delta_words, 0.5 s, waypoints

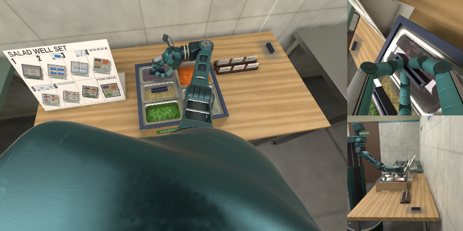R -84 573 497, -73 68 -3, 67 73 15, 12, tips 0 -11 150, 14 8 151, -13 7 151. Base. Camera 716, 0 91 41, 100 0 0

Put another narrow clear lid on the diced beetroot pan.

R left 2 down 2 away 2 tipaway 0 open 3t500498500i501501500m498502501 B500500500
